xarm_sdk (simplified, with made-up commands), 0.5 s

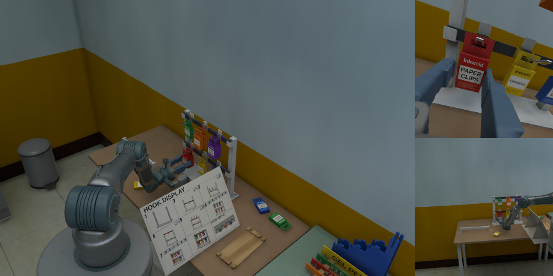R 802 194 103, 95 -31 0, -31 -95 0, 56. Base. Camera -431 -656 1240, 72 43 -55, 52 -86 1
arm.set_servo_cartesian([802.2, 194.0, 103.4, -12.2, -89.9, 174.2])
arm.set_gripper_position(532)
base.move(0.0, 0.0, 0.0)

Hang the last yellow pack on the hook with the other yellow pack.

arm.set_servo_cartesian([801.6, 192.3, 103.4, -10.0, -90.0, 172.0])
arm.set_gripper_position(582)
base.move(0.0, -0.1, 0.0)
